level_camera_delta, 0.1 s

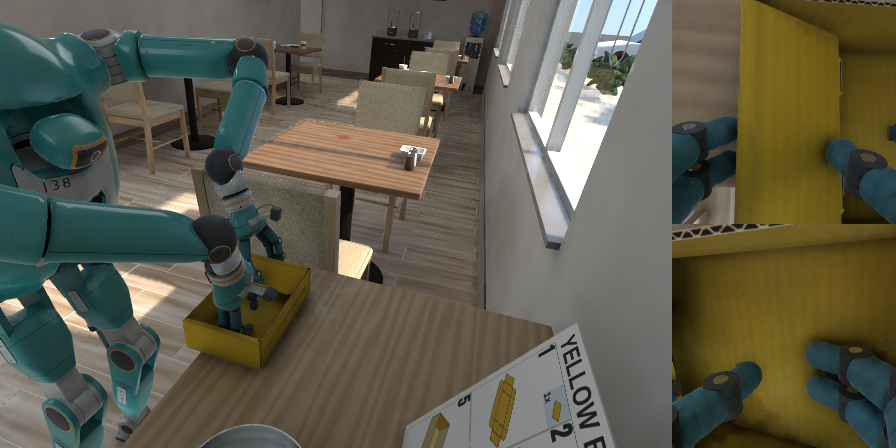R -137 527 579, 11 93 36, -29 37 -88, 26, tips 0 -22 145, 12 21 146, -12 21 147. L -115 503 688, 38 90 -21, -34 -7 -94, 51, tips 0 34 145, 12 -33 146, -12 -33 147. Base. Camera 553, 3 48 87, 100 -6 0

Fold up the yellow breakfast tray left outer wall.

R498511498500500501513t500500500i500515504m500511503 L501506501501499500490t500494499i500504499m500504499 B500500500
